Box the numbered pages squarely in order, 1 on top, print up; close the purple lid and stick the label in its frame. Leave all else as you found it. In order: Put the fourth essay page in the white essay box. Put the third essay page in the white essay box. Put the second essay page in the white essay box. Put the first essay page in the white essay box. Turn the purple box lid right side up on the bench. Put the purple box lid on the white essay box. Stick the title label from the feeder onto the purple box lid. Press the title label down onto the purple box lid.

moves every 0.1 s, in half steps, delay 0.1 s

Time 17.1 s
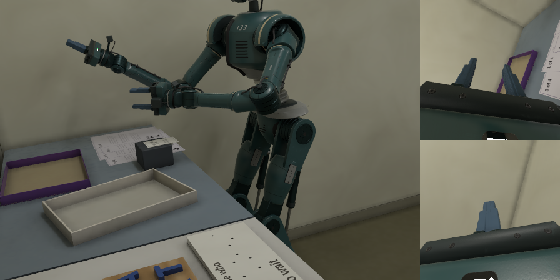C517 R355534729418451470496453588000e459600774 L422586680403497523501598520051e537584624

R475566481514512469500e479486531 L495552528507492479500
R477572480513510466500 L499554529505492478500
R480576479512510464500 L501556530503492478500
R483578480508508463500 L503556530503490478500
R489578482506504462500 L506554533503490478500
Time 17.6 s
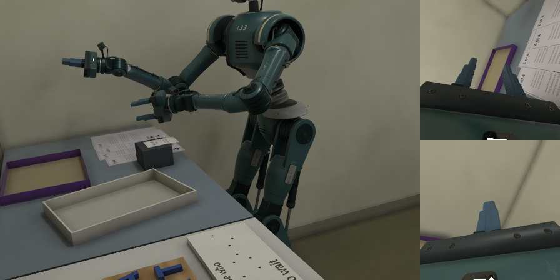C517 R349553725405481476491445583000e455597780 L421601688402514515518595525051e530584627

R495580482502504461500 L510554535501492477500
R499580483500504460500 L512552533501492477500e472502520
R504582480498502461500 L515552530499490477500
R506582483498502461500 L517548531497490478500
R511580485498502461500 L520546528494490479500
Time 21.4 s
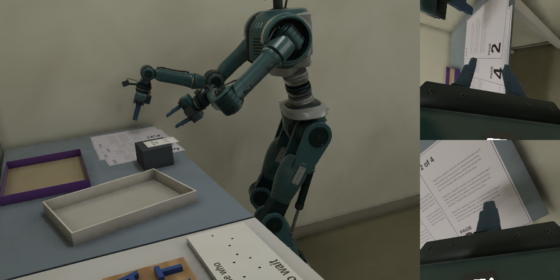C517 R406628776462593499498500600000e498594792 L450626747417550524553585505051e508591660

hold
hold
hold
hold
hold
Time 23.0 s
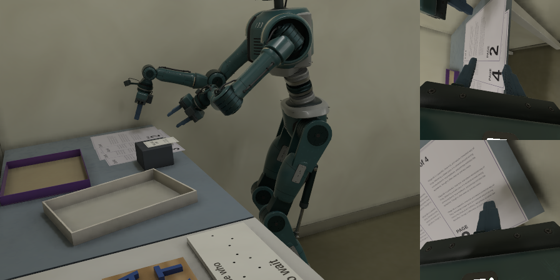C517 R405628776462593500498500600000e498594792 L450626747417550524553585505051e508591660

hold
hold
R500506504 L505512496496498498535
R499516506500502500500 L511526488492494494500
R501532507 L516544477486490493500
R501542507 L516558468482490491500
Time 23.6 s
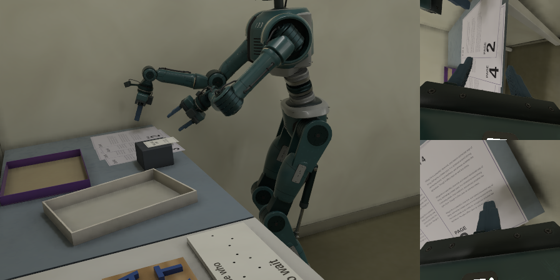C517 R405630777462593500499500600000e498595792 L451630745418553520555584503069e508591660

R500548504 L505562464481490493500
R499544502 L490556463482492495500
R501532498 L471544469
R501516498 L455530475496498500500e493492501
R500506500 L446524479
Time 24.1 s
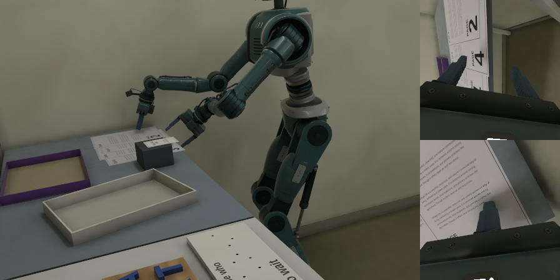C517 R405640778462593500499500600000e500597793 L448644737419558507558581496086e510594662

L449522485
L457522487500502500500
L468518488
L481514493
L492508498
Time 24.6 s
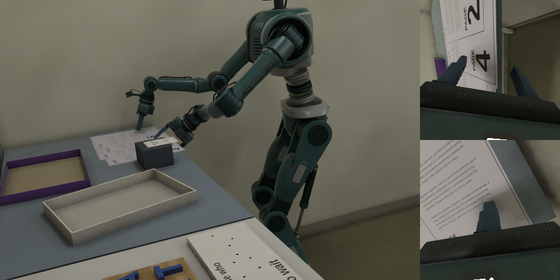C517 R405641778462593500499500600000e500597793 L437650733419558507558581495086e508593663

L499504502
hold
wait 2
R500502500 L500502500
R498504499
R498508499 L501504503
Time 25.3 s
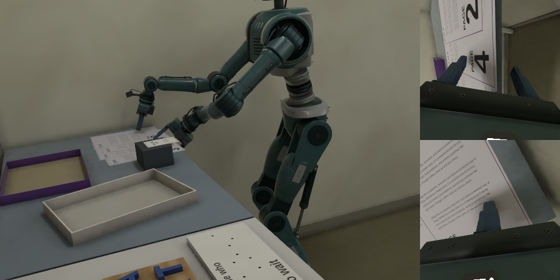C517 R405641778462593500499500600000e500597793 L436650733419558507558581495086e509593664

R498508499 L504506505
R498506499 L505508507
R498506499 L504508506
hold
L501504503
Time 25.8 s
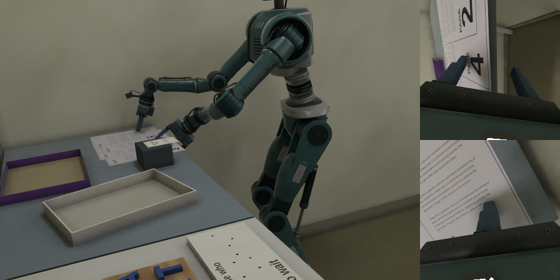C517 R405642778462593500499500600000e499596793 L437652734419558507558581495086e509594665

L499506502
hold
hold
R498508499
hold
hold
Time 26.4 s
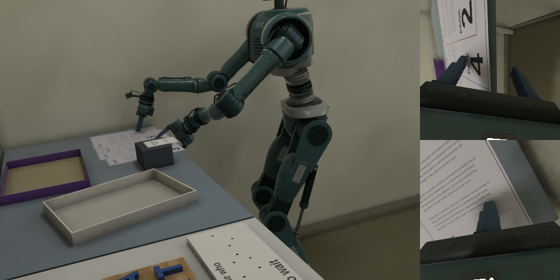C517 R405642778462592500499500600000e499596792 L437652734418557507557582495086e509595665

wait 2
R505508503 L504506502
R511508505 L512506504
R520508510 L521506508
R528510512 L529506510
R529510513 L530506511
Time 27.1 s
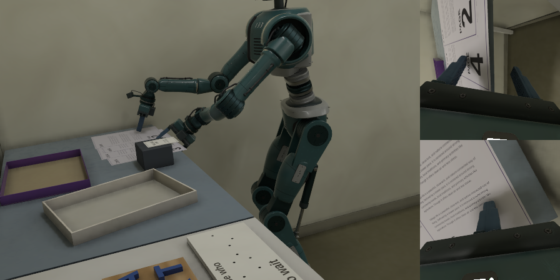C517 R407642779462592500499500600000e502600794 L440652735418557507557582495086e510596665

R528512512 L529506510
R522512509 L521504506
R516512508 L515502505
L507496508501500498500
L502488514504498502500
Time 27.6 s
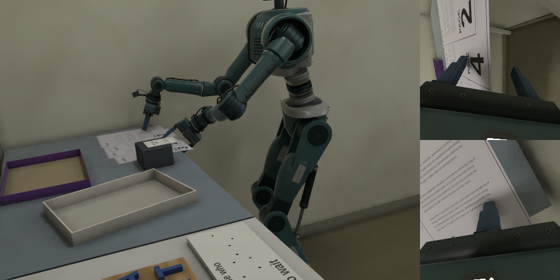C517 R412642780461592500499500600000e506604795 L445652737419558507557582495086e511597665

L500480527507498508500
L502478541510496512500
L502478553512496515500
L503480560515494519500e502516548
R504512502 L503480560515494519500
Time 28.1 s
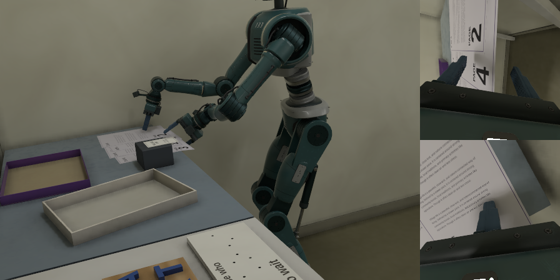C517 R412642780461592500499500600000e506604795 L446647746414551509551586503086e512600671

L504482554513496518500
L502486539511496514500
L501492525507498508500
L500496513503498504500
hold
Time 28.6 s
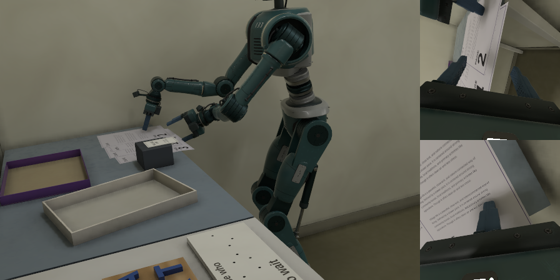C517 R412642780461592500499500600000e506604795 L447642758408537510538591515086e513603682

hold
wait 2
L498502499
L496502498
hold
hold
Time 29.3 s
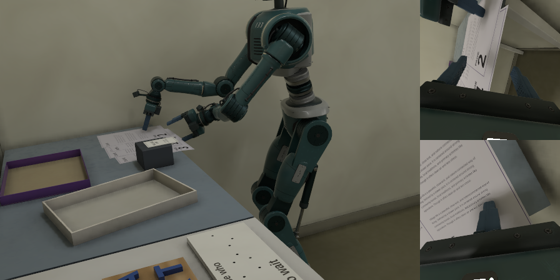C517 R412642780461592500499500600000e506604795 L447642758407537509538591515086e513603682

hold
L500502500500500500460
L501502503500500500460
L503502504500498500460
L503500504500498500460
L502500501500500500460
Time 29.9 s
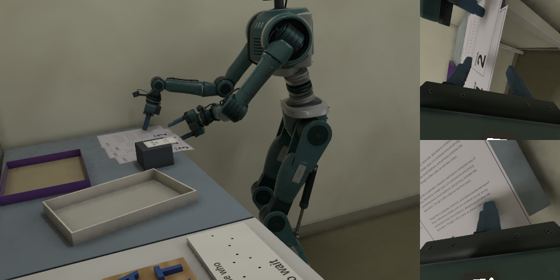C517 R412642780461592500499500600000e506604795 L447643758407537509537591515062e513603682

L499502502500500500460
L497502501500500500460
L499500502500500500460
hold
hold
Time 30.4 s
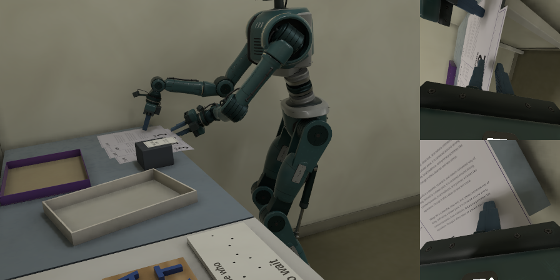C517 R412642780461592500499500600000e506604795 L447643759407536509537592515017e513603683

hold
hold
hold
hold
L496492498501500498500
L496478495
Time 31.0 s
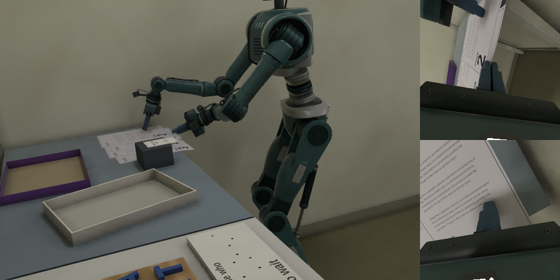C517 R412642780461592500499500600000e506604795 L447643759407537509537591515002e513603682

L494460495502500496500
L490446493503500495500
L485434490503500495500e475472478
L480426486503500495500
L474420480501500494500
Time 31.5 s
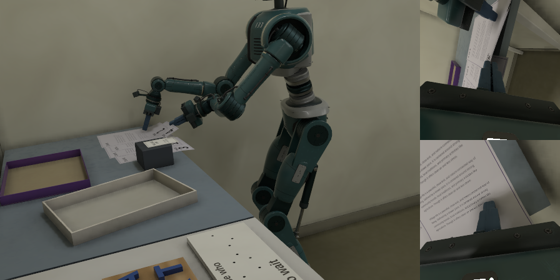C517 R412642780461592500499500600000e506604795 L445631757409539509540590517002e510599679

L466414474501500494500
L458412468503500495500
L453410465504500493500e471450469
L447410459e471446469
L445414459502498496500e476448472
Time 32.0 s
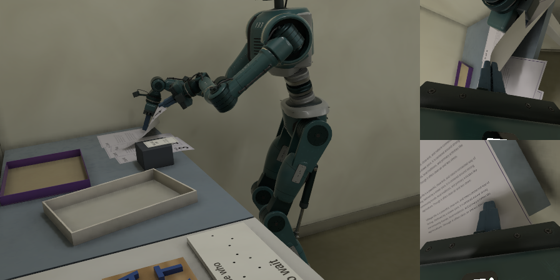C517 R412642780461592500499500600000e506604795 L436608750411544510546587518002e503589671

L443418458502500496500
L439418456502500496500
L441418457502500496500
L441416457
L444412460
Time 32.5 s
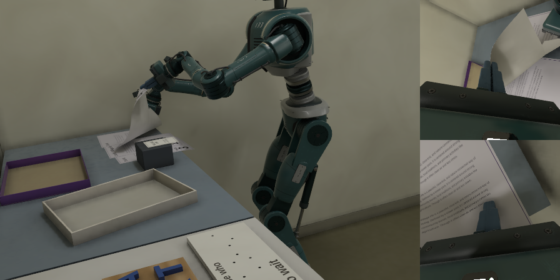C517 R412642780461592500499500600000e506604795 L421586738413547511548585520002e497575664

L449412463
L458408468499500502500
R504510502 L469406473498500504500
R501500503 L481420484498500504500
R499490502 L489438490500500504500e494464499
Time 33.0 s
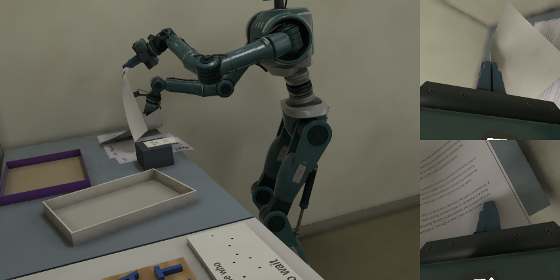C517 R412642780461592500499500600000e506604795 L409562729412547511548586519002e493562663

R500472504 L496464495e496476498
R507458508 L497484496
R529458519
R549466527
R564472533
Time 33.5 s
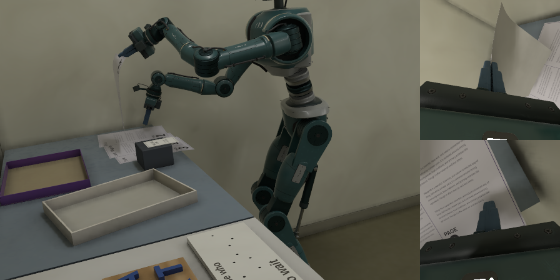C517 R415635782462593500499500600000e507604796 L407553727411545511546587519002e493556663

R576476536
R582488537
R589502536
R592520531501502498500
R595538526
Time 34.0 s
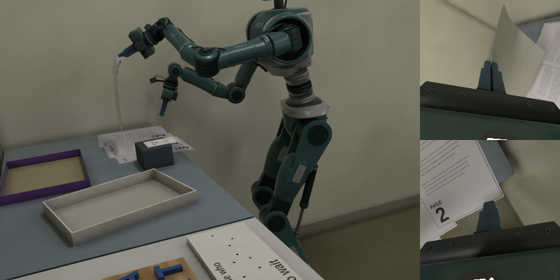C517 R434630791462593500499500600000e521614803 L407553728411545511546587519002e493557663

R596552522
R596558519500500500500
R596558519
R593556520
R593556520
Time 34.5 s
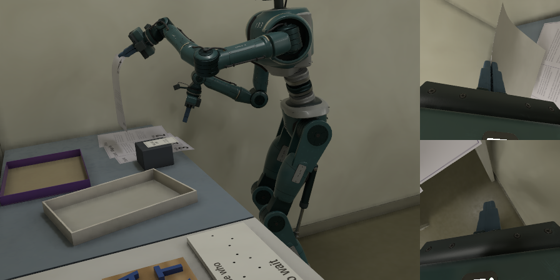C517 R460643797462593500499500600000e548623809 L407553728411545511546587519002e493557663

R594558519
R594558519
R593556520
R593556520500502500500
R592556518
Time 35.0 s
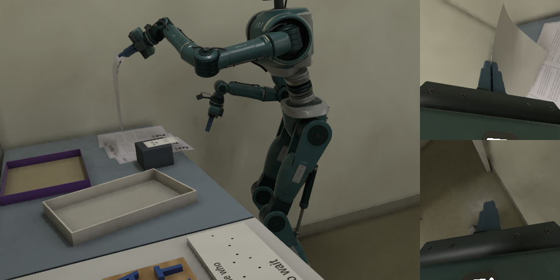C517 R487659802462593500499500600000e585618814 L407553728411545511546587519002e493557663

R590554517
R581550517503500499500
R563538514
R540524509
R520512505
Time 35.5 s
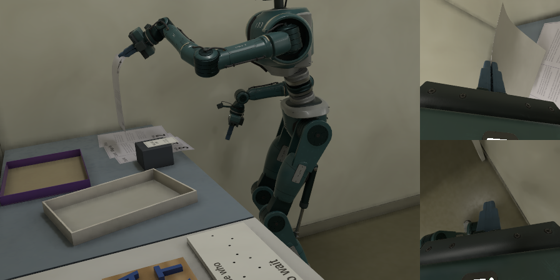C517 R508671806462593500499499600000e603608815 L407553728411545511546587519002e493557663

hold
hold
R501500498
hold
hold
L502500501
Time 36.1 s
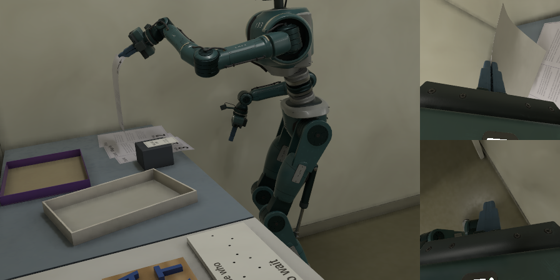C517 R509672806462593500499499600000e604607815 L407553728411545511546587519002e493557663

hold
hold
hold
hold
B501502502
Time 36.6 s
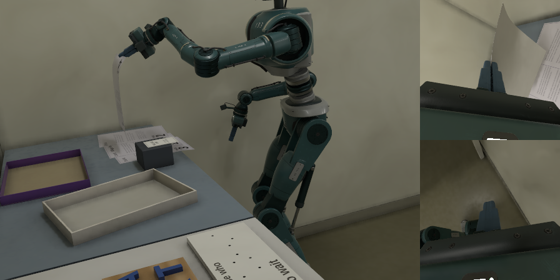C517 R509672806462593500499499600000e604607815 L407553728411545511546587519002e493557663

B503506505
B505511508
L499500497 B507516511
B509520514
B510524517
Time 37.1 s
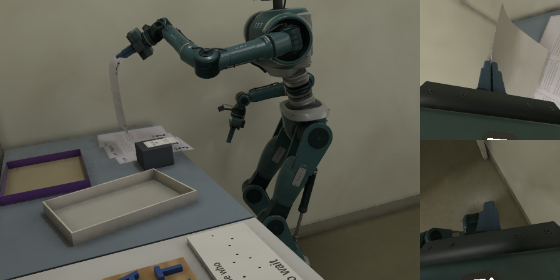C517 R505672798462593499496500600000e599607810 L406553716411545508545587520002e493557653

B511527519
B512530521
B514532523
B515535525
B515537526
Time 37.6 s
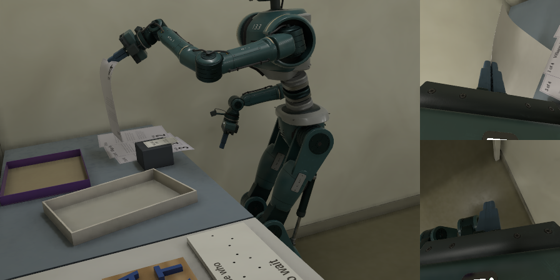C517 R497672778463593496489499599000e591607798 L403553689411545501544587523002e494556636

R500500500 B515538527
B516539528
B516539529
B516539528
B516538527
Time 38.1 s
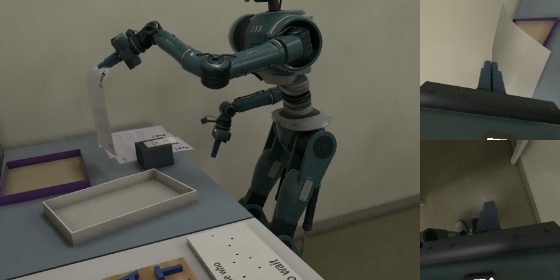C517 R487673748463593493479499598000e579607778 L403553650411545492541587528002e500556607

B515537526
B515535526
B514534524
B513531522
B511528520
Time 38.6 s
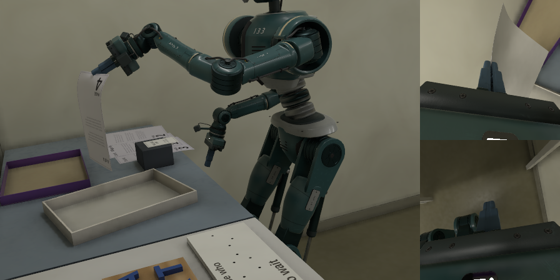C517 R481673720464593489470499595000e569607759 L407553615412545484538587532002e507556580

B510524518
B509520515
B507516512
B505513509
B504508506
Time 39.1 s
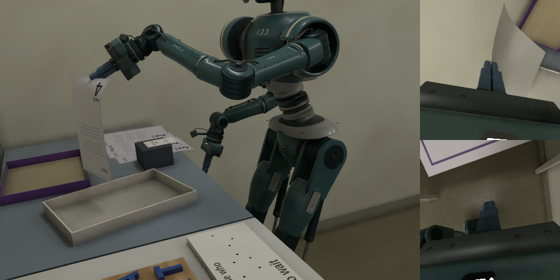C517 R479673703465593487464499593000e564607746 L411553594413545479537587534002e513557564

B502504502
hold
hold
hold
hold
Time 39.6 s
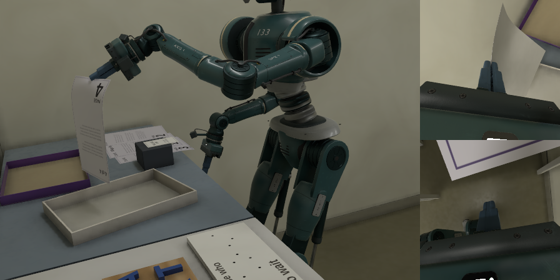C517 R479672701465593487464499593000e563607743 L411553592413545478536587534002e514557561

hold
hold
hold
hold
L496504487500502500500
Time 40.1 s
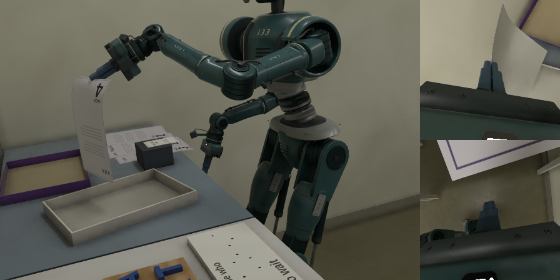C517 R479672701465593487464499593000e563607743 L411553592413545478536587534002e514556561

L492510470500504500500
L486520445500506500500
L481528428500510500500
L477532413500512500500
L476532405501512501500
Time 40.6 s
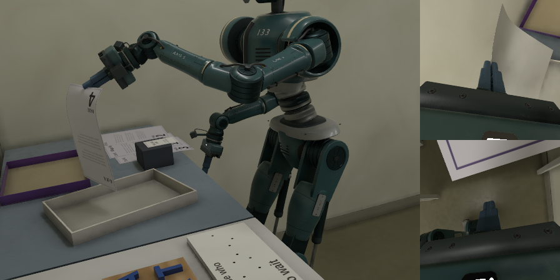C517 R479672701465593487464499593000e563607743 L408558579412545483539587531002e518558557

L478532410501510501500
L477530418500510500500
L482522438500508500500
L491512460
L497506481500502500500
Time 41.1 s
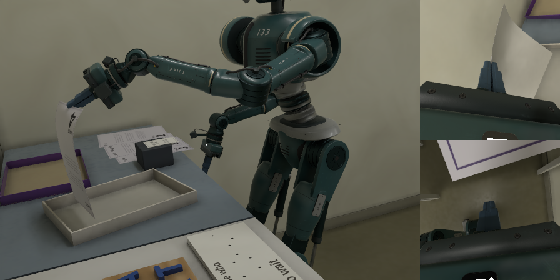C517 R479672701465593487464499593000e563607743 L402565559411545491541587529002e523560553

hold
hold
hold
hold
hold
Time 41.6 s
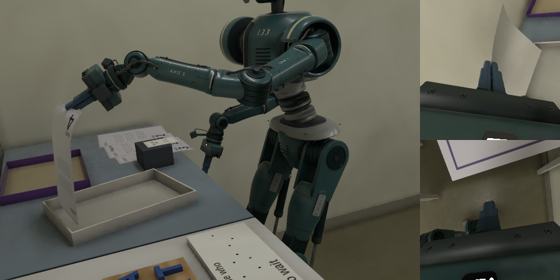C517 R479672701465593487464499593000e563607743 L402565557411545492541587528002e523560553

L500500503
hold
hold
hold
L500508500
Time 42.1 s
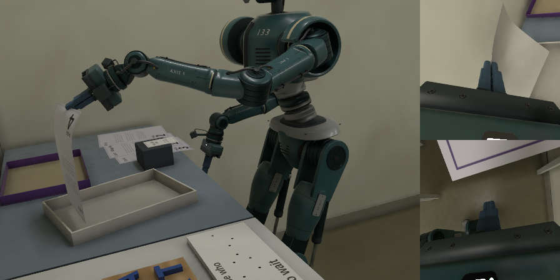C517 R479672701465593487464499593000e563607743 L402565558411545492541587528002e523560553

L499518499
L497534497
L497544497
L506550503
L518550514501500499500
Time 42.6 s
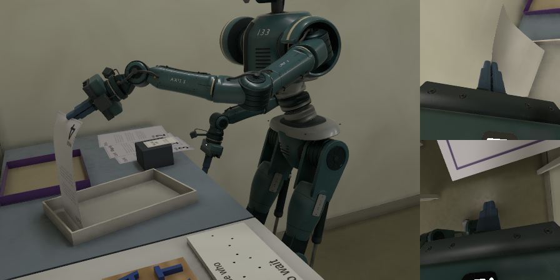C517 R479672701465593487464499593000e563607743 L402574557411545492541587528002e524564553

L538550527502500496500
L556548538503500494500
L569550546503500494500
L571554549505500493500
L570558547505500493500e548530484
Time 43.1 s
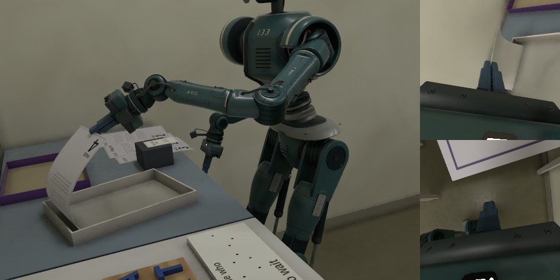C517 R479672701465593487464499593000e563607743 L415586566413548493544585530002e532572549

L567564547505500493500
L564568544505500493500
L562574544506500492500
L558576540506500492500
L553580538505502493500
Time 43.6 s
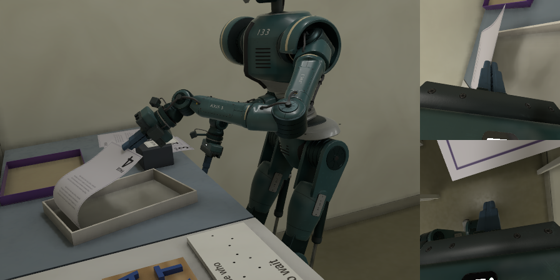C517 R479672701465593487464499593000e563607743 L432604578416554495549580534002e544581547

L551582535505502493500
L548582532505500493500
L542576529505500493500
L537572526505500493500
L530562521505500493500
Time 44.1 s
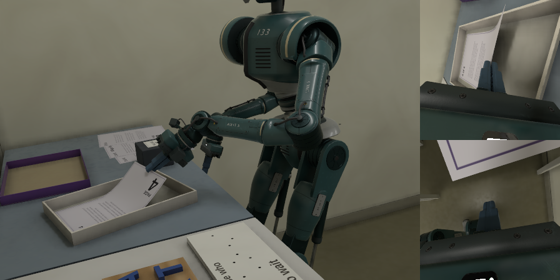C517 R479672701465593487464499593000e563607743 L446626587420559498554575537002e555592550

L523554517505500493500
L516540512503500494500
L510526508
L506512503
hold
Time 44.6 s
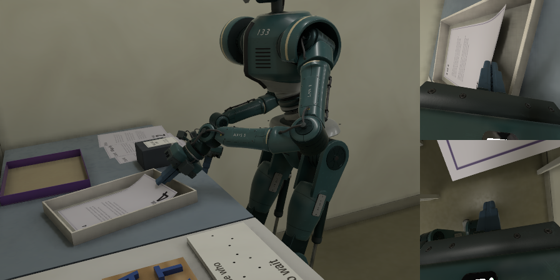C517 R479672701465593487464499593000e563607743 L449635590422562499557573539002e557595552

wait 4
L499500499
hold
L499500499
hold
hold
L500500500501500499512
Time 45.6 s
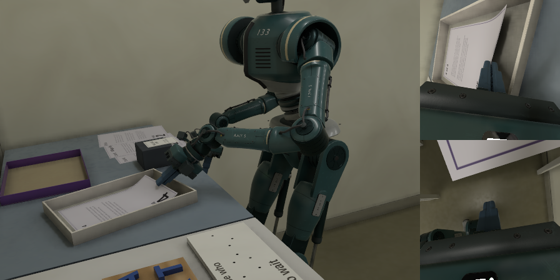C517 R479672701465593487464499593000e563607743 L450635590422562499557573539002e557595552

hold
L501500499500500500500
hold
hold
hold
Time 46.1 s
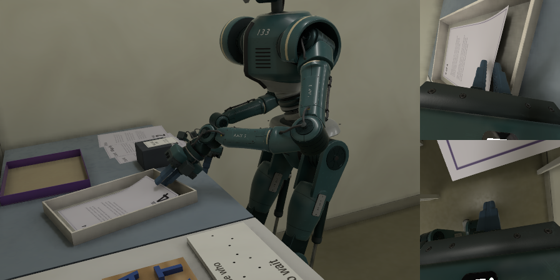C517 R479672701465593487464499593000e563607743 L450635590422562499557572539014e557595552

L503490503
L510474508
L519452512
L529434520
L538426527
L544430530e504480483
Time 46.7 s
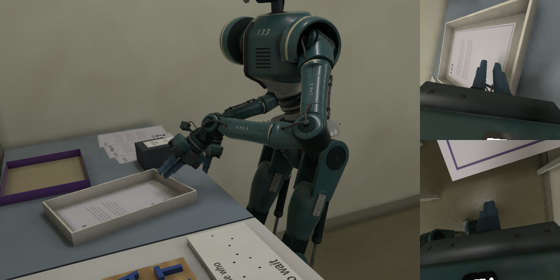C517 R479672701465593487464499593000e563607743 L455624593422562499557572539014e559592549

L538448527
L529468520
L515484511
hold
hold
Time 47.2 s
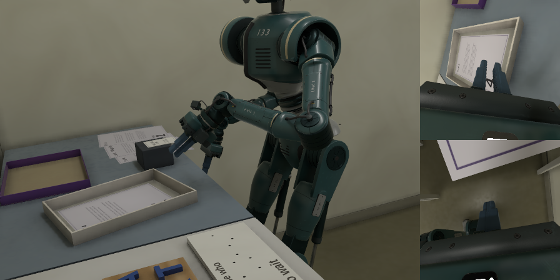C517 R479672701465593487464499593000e563607743 L462614598422562499557572539014e559590547

hold
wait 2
B499498498
B497494495
B495489492
B493485488
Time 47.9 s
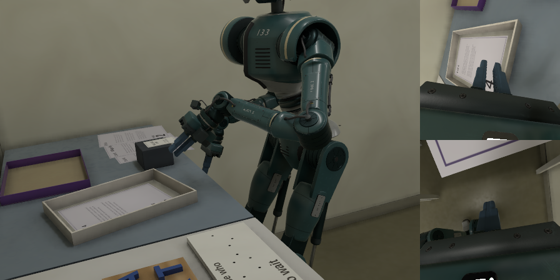C517 R479672704465593487465499594000e564607744 L462614600422562500558572538014e559590548

B491481485
B490478481
B488474479
B486471476
B485468474
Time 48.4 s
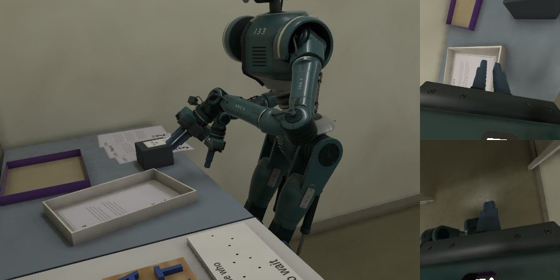C517 R482672722464593490471499596000e569607756 L458614620422562505560572535014e552590560

B484466472
B483465471
B482464470
B482462469
B482461468
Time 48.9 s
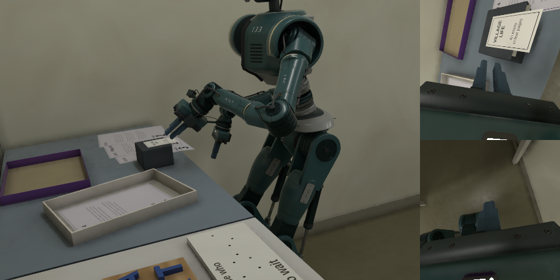C517 R490672753463593494482499598000e581607779 L454614655423562514564572527014e540590587

B482462469
B482462469
B482464470
B483465471
B484467473
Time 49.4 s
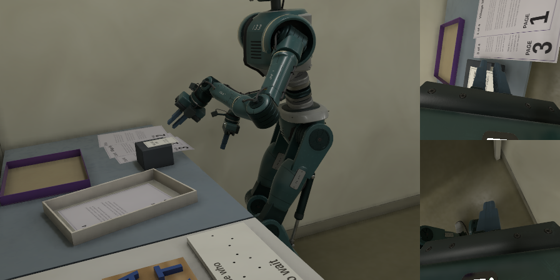C517 R501673783462593498494500600000e595607798 L454614690425562523566572520014e532590612

B486469475
B487472477
B488475479
B490479482
B492483486
